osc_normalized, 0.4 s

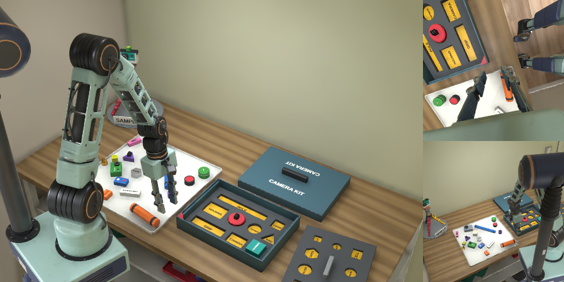R 353 84 108, 3 -13 -99, -99 -16 -1, 43. Base. Camera -359 -1008 1307, 51 62 -59, 77 -64 -1

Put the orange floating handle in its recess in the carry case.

[-0.221, 0.427, -0.085, -0.048, -0.006, -0.040, 0.38, 0.000, 0.000, 0.000]
